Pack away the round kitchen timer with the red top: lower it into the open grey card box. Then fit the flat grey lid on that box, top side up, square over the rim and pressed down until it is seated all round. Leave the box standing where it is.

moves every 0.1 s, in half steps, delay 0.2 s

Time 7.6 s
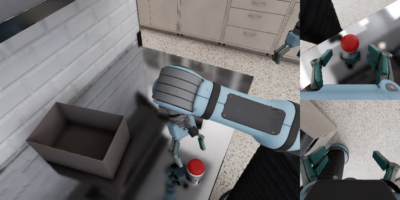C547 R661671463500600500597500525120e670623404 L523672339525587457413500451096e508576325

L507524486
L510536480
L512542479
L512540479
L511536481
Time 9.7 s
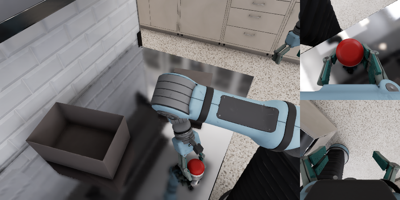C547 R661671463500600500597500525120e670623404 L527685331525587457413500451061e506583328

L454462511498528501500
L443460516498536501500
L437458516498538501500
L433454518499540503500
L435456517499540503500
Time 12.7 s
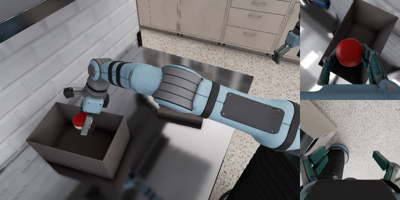C547 R661671463500600500597500525120e670623404 L433639356453588491484501599061e508577326

L476500500502518504500
L483496501500512504500
L489496501500508504500
hold
hold
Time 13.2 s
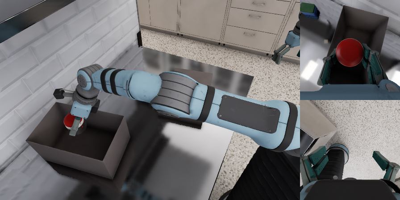C547 R661671463500600500597500525120e670623404 L426640356450587501502500600061e507581327

hold
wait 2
R500506500e500508500 L500504500e501508502
R500516500e500518500 L500514500e501518502
R502530499e500532500 L500528500e501532502
R502540499e500542500 L501538502e500540500
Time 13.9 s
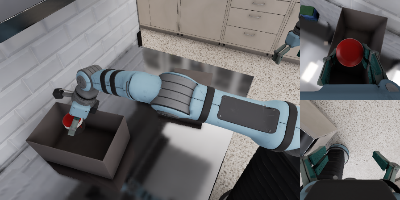C547 R661672463500600500597500525120e670623404 L425640356450586502504500600061e507582327

R502552499e500548500 L503550501e500548500
R500556500e500550500 L502554499e500550500
R501552502e500548500 L500550500e500548500
R500548500e500548500 L502546499e500548500
R502546499e500548500 L502544499e500546500
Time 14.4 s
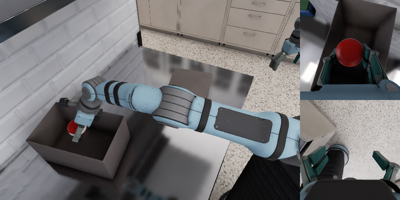C547 R661682463500600500597500525120e670634404 L425650356449586502504501600061e507592327

R502544499e500546500 L502542499e500544500
R502542499e500544500 L502540499e500544500
R500542500e500544500 L502540499e500544500
R500544500e500546500 L502542499e500544500
R502548499e500548500 L500546500e500548500
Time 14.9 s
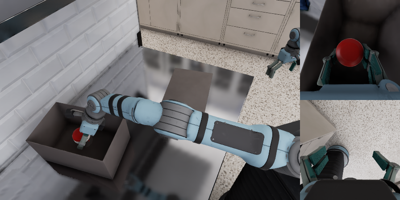C547 R661695463500600500597500525120e670646404 L425664356449586502504500600061e507605327

R502544499e500546500 L500542500e500546500
R502546499e500546500 L502542499e500546500
R500546500e500546500 L502544499e500546500
R500544500e500546500 L502544499e500546500
R500538500e500544500 L500538500e500544500
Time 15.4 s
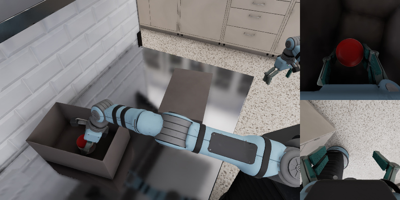C547 R661707463500600500597500525120e670658404 L425676356450586502504500600061e507617327

R502528499e501538502 L500526500e500536500
R502516499e500522500 L503512501e501522502
hold
hold
hold
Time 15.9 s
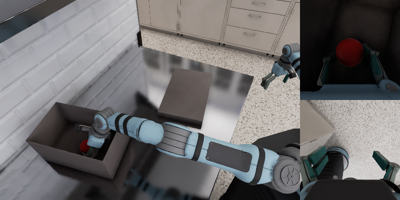C547 R661716463500600500597500525120e670668404 L425684356450586502504500600061e507626327

hold
hold
L500500500500500500519
hold
hold
hold
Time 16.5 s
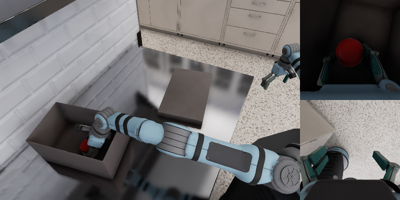C547 R661716463500600500597500525120e670668404 L425684356450586502504500600062e507626327

hold
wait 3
R500498500 L501498497
R500490500e500490500 L499492498e499490498
R500480500e500480500 L500482500e500480500
R500470500e500468500 L501470502e500470500
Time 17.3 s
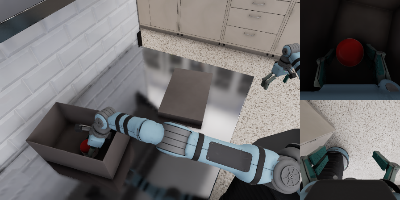C547 R661716463500600500597500525120e670668404 L425684356450586502504500600080e507626327

R502464499e500464500 L502462499e499462498
R502452499e500456500 L502452499e499456498
R502450499e500456500 L502450499e500456500
R500454500e500456500 L500452500e500458500
R500458500e500458500 L500458500e500458500
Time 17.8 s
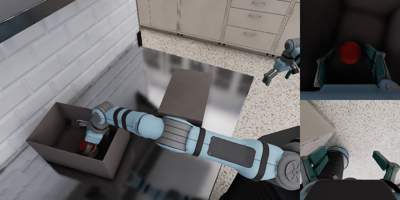C547 R661709463500600500597500525120e670660404 L425677356450586502504500600080e507618327

R500460500e500458500 L500460500e500458500
R500458500e500458500 L500458500e500458500
R500456500e500456500 L500454500e500458500
R500458500e500458500 L500458500e500458500
R500458500e500458500 L500456500e500458500
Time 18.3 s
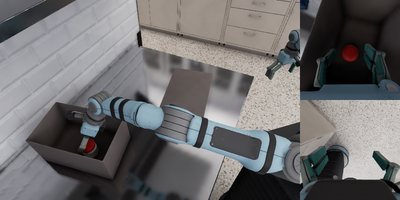C547 R661696463500600500597500525120e670648404 L425664356450586502504500600080e507607327

R500462500e500460500 L500462500e500460500
R500460500e500460500 L500460500e499460498
R500460500e500460500 L500460500e499458498
R502460499e502460499 L502462499e499458498
R502460499e502460499 L502460499e500458500
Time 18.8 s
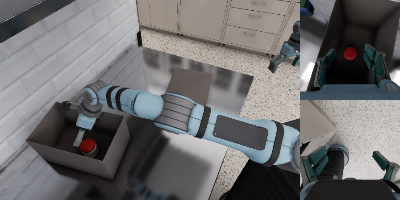C547 R661685463500600500597500525120e670637404 L425653356450586502504500600080e507596327

R500456500e500458500 L500456500e500458500
R500460500e500460500 L500458500e500460500
R500460500e500460500 L500460500e500460500
R502462499e500460500 L500462500e500460500
R500458500e500458500 L500458500e500456500
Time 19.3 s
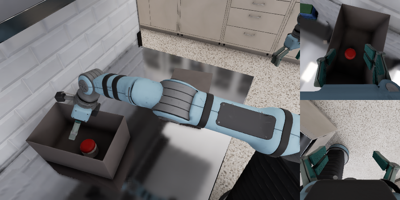C547 R661674463500600500597500525120e670627404 L425642356450586502504500600080e507586327

R500458500e500458500 L500456500e499456498
R500460500e500460500 L502458499e499458498
R502462499e500462500 L502462499e499462498
R502466499e502464499 L500468500e500464500
R500474500e501464497 L500474500e498466501
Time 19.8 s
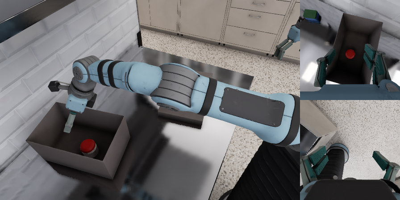C547 R661664463500600500597500525120e670616404 L425633356449586502504500600080e507575327

R500482500e499474498 L500482500e498474501
hold
hold
L500498500
hold
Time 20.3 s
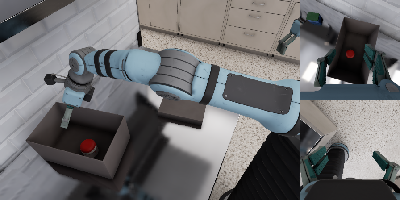C547 R661657463500600500597500525120e670609404 L425626356450586502504500600080e507568328

hold
hold
hold
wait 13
L502502495502494499500
L505508487504488498500
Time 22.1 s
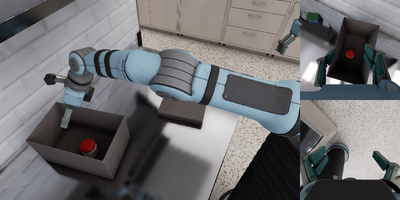C547 R661658463500600500597500525120e670609404 L425626356450586502504500600080e507568327

L508512479505480496500
L509514476506474495500
L511518471506468495500
L511518468506464495500
L514518465508464494500
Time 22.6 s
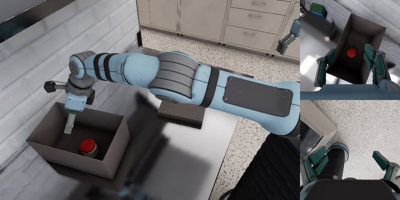C547 R661658463500600500597500525120e670609404 L426628353452588498491497600080e506568326

L516518464508462494500
L518516463507462492500
L518514463506462493500
R500500500 L521514464507462492500
L521514464507462492500
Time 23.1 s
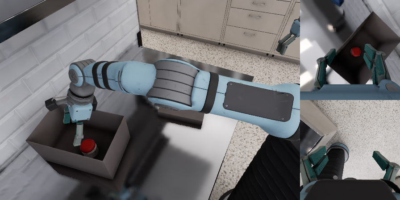C547 R661657463500600500597500525120e670609404 L430633344458590490459491591080e505568322

L523514465506462493500
L522514463506462493500
L526514466507462492500
L526514466507464492500
L527516468505462491500
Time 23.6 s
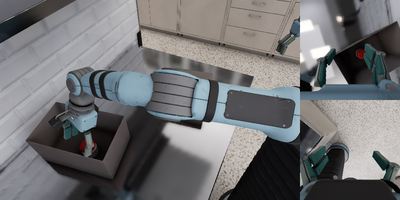C547 R661658463500600500597500525120e670609404 L435637334470594483428489569080e504569316

L528516469505464491500
L528516469505462491500
L528518471505462491500
L529520473505462491500
L531520477506464490500
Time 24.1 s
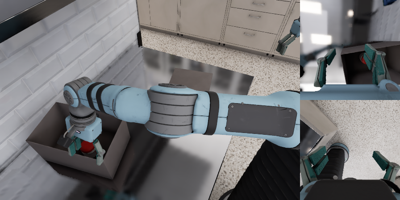C547 R661658463500600500597500525120e670609404 L442642326483597481409492540080e503572309

L532522478506462490500
L531524481505462491500
L533528485505462491500
L534530488505464491500
L534530493504464489500
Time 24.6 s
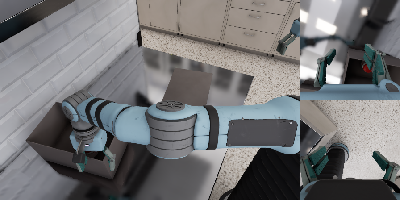C547 R661658463500600500597500525120e670609404 L449648321496598483400498507080e503577303

L535532495504462489500e502532486
L534534497504462489500e501534484
L535536503504462489500e504534485
L536536505504464489500e502526495
L535534508504464489500
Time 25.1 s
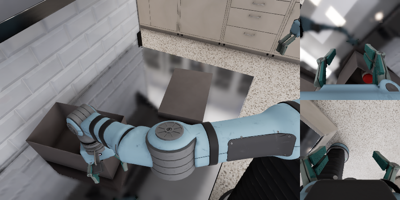C547 R661658463500600500597500525120e670609404 L458656319510599488404507473080e503586297

L536534512504464489500
L535532517504466489500
L521520512503478492500
L509506505
hold
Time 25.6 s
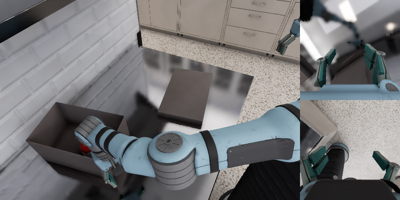C547 R661658463500600500597500525120e670609404 L467665323522598496418516445080e504592296

hold
L517514512500486496500
L532526525500470491500
L539532535500462491500
L538530539502462490500
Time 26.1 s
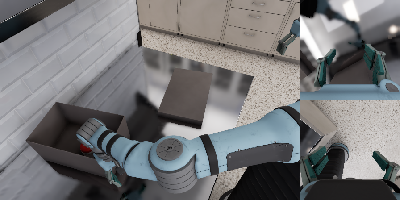C547 R661658463500600500597500525120e670609404 L468666324524597497421518441080e504595295

L535528541501462488500
L534526544501462488500
L533524546501462488500
L533520546499464489500
L532516549499462489500
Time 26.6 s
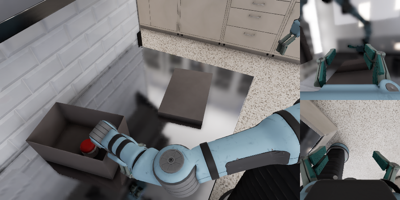C547 R661658463500600500597500525120e670609404 L478675335533594508450524417080e506604296

L531510552499464489500
L531506552498464487500
L533504555498464486500
L532500558498464486500
L532498558498464486500
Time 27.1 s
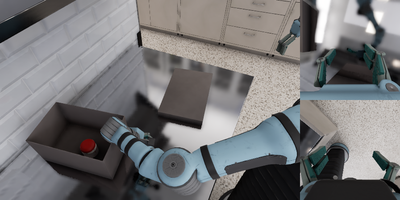C547 R661658463500600500597500525120e670609404 L486678348538591518483526405080e508612298

L529496557498464486500
L530496559498464486500
L532494562497464484500
L533492564497464484500
L530490563497466484500
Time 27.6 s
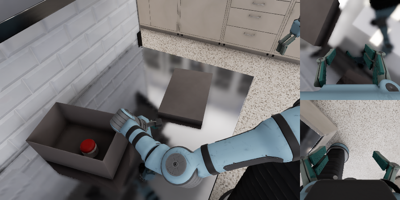C547 R661658463500600500597500525120e670609404 L494677364542586528517522404080e510618303

L533490564497466484500
L533490564496466482500
L533490564496464482500
L530492563494464483500
L532496562494466483500
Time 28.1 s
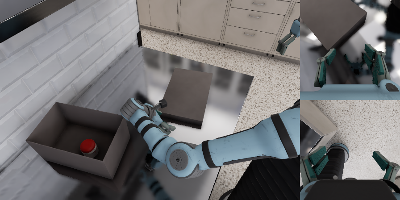C547 R661658463500600500597500525120e670609404 L503675380545581538549513414080e514624311

L533500560494466483500
L531504556495468485500
L528504551496472486500
L525506544496474486500
L522508536497478488500
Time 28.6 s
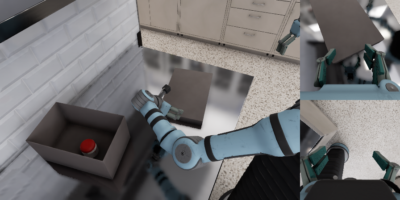C547 R661658463500600500597500525120e670609404 L511675396544577546573499432080e518630319

L518514529496484491500
L510520517497490495500
L503522507
L501516502
hold
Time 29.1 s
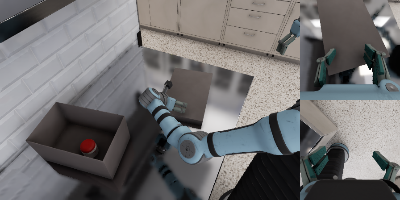C547 R661658463500600500597500525120e670609404 L515678404543575550582490443080e523634325

hold
hold
hold
L501506497
L501510493
L504510489
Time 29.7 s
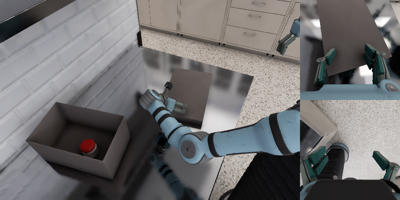C547 R661657463500600500597500525120e670609404 L515679404543575550582491443080e523634325

L509510487
L516510482
L521510479
L528510471
L537510467
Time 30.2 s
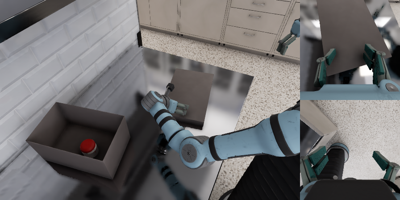C547 R662658463500600500597500525120e670609404 L517679402543574551582491444080e523635321

L548510457498500501500
L552510451
L557510447
L561510447499502498500
L561510447
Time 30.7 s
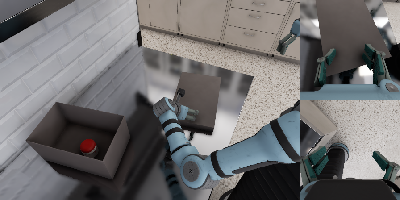C547 R661658463500600500597500525120e670609404 L526679394542575551583492445080e523636306

L558510449
L553510453
L548510455497502499500
L541510461
L537510465
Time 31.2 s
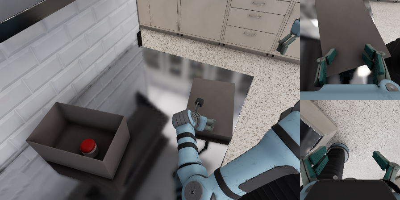C547 R661657463500600500597500525120e670609404 L542679380542574552583492445079e522631290

L532510469
L527510474
L521510479
L516510483
hold
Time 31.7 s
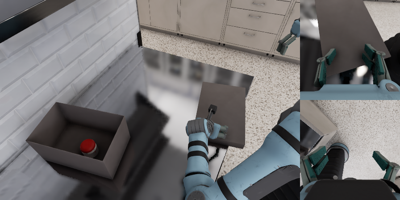C547 R661657463500600500597500525120e670609404 L552680371542574552583492445079e522627282

hold
L499510498497500499500
hold
hold
L500490500503502501504
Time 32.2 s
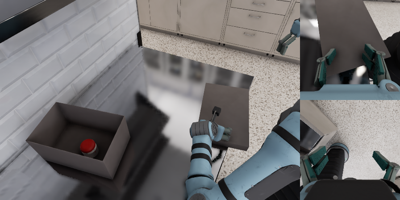C547 R661657463500600500597500525120e670609404 L554680369542574552583492445080e522627281

L504474503509504505500
L510466506516506510500
L512472506521508512500
L514476507527510516500
L514478507530510517500
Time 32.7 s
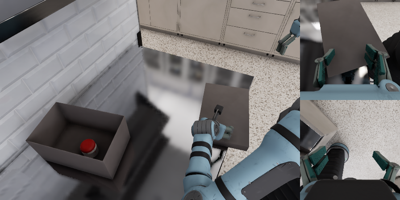C547 R661658463500600500597500525120e670609404 L555676370540573556582498443085e519622280

L515480504533510518500
L513484500534510520500
L512486497532508520500
L512486492532506520500
L510488489533506522500
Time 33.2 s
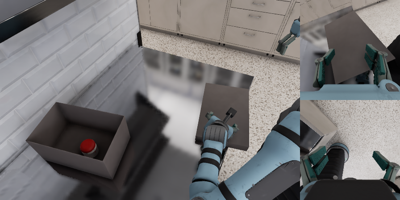C547 R661658463500600500597500525120e670609404 L558670371535562570575527439085e521620275

L508488485534506521500
L504490480533508518500
L498494477533508518500
L495498476527506516500
L496496473524506513500
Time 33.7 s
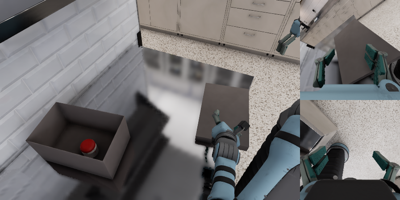C547 R661658463500600500597500525120e670609404 L560667369529547583565555447085e528620265

L494494474521504512500
L493494466523504516500
L494494459527502520500
L504500452529504524500
L515508451528504527500
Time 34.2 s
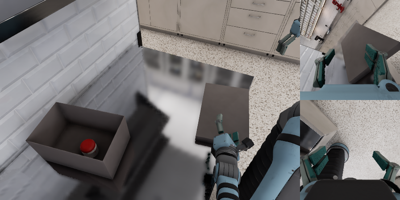C547 R661658463500600500597500525120e670609404 L559666361528529591552576460085e531616259

L522518452524504528500
L524528453523504531500
L527540459523506531500
L529550462521508530500
L526556470518508525500
